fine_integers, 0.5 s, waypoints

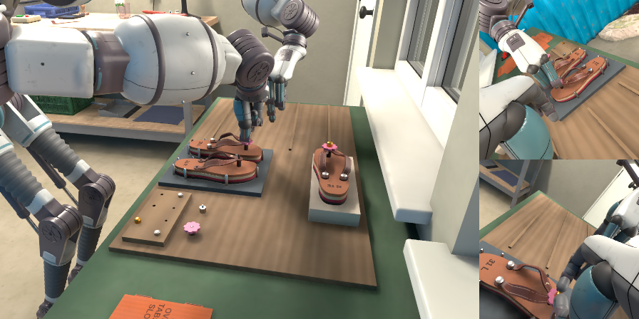R 705 -86 78, 0 0 -100, 2 100 0, 0, tips 24 44 133, 27 69 136, 9 56 79. L 752 67 101, 1 -1 -100, 13 99 -1, 47, tips 21 -12 154, 21 -104 155, 9 -54 93. Base. Camera 880 -910 464, -21 86 -47, 97 23 0
70547,-8615,7757,-385,-31394,-53,0,2403,4372,13342,2740,6906,13590,863,5567,7911,75190,6673,10119,1999,31270,-121,4713,2137,-1167,15366,2115,-10397,15458,890,-5443,9277,0,0,0

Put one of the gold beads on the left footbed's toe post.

70560,-8605,7376,-384,-31399,-55,0,2489,5008,13026,2861,6273,13242,861,5570,7952,75189,6670,10118,2000,31270,-122,4756,2137,-1135,15363,2191,-10410,15462,891,-5444,9289,-6,2,-1
